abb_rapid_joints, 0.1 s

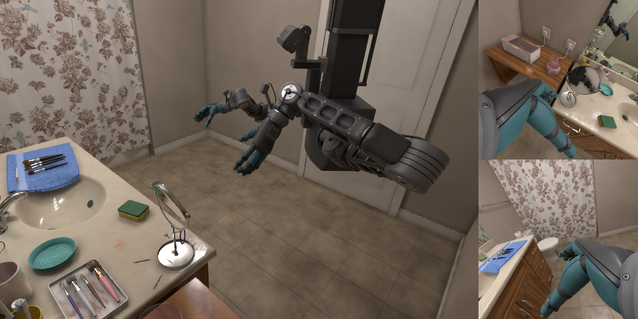R joints 50 46 -41 130 21 -98 124, 565 -188 183, 64 43 -63, 55 -84 -2, 96, tips 15 -12 123, 21 106 124, 4 106 125, -13 107 122. L joints 39 111 0 142 93 -88 150, 385 348 294, 65 -32 -69, -10 -94 34, 96, tips 15 12 123, 21 -106 124, 4 -106 125, -13 -107 122. Torso joints 300. Base. Camera 403 1104 690, -2 -87 -48, -100 1 2
T_ROB_R: MoveAbsJ [50.0,45.7,-40.8,130.0,20.9,-97.8,124.1], vmax, fine, tool0;
T_ROB_R: g_MoveTo 96.0;
T_ROB_R: Set_thumb [14.9,-12.0,123.1];
T_ROB_R: Set_index [21.1,105.6,124.2];
T_ROB_R: Set_middle [3.9,106.3,125.3];
T_ROB_R: Set_ring [-12.5,106.7,121.6];
T_ROB_L: MoveAbsJ [38.9,110.9,0.2,141.9,92.8,-88.4,150.4], vmax, fine, tool0;
T_ROB_L: g_MoveTo 96.0;
T_ROB_L: Set_thumb [15.0,12.0,123.1];
T_ROB_L: Set_index [21.1,-105.6,124.2];
T_ROB_L: Set_middle [4.0,-106.2,125.3];
T_ROB_L: Set_ring [-12.6,-106.9,121.5];
Set_torso [299.9];
Set_base [0.0,0.0,0.0];

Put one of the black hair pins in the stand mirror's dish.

T_ROB_R: MoveAbsJ [49.9,45.7,-40.9,130.0,20.9,-97.7,124.1], vmax, fine, tool0;
T_ROB_L: MoveAbsJ [38.9,110.8,0.1,141.9,92.7,-88.4,150.5], vmax, fine, tool0;
T_ROB_L: Set_index [19.1,-105.6,124.2];
T_ROB_L: Set_middle [4.0,-94.2,126.3];
T_ROB_L: Set_ring [-12.6,-99.9,122.5];
